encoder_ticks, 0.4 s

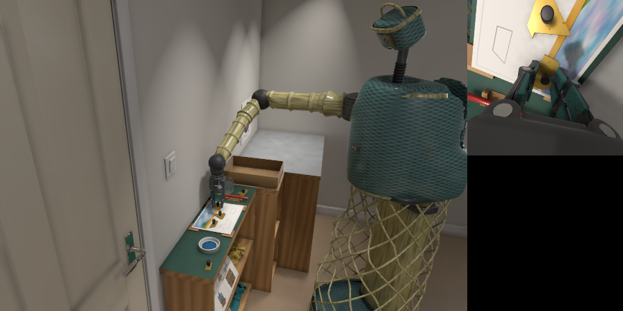R joints 88 50 61 95 86 60 -25, 738 -334 38, -1 0 -100, 94 -34 -1, 32. Torso joints 799. Camera 1033 1161 944, -23 -89 -38, -97 24 1
3049,2621,2740,3124,3028,2731,1766,32,799

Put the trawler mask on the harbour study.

3077,2640,2739,3154,3027,2749,1755,32,791
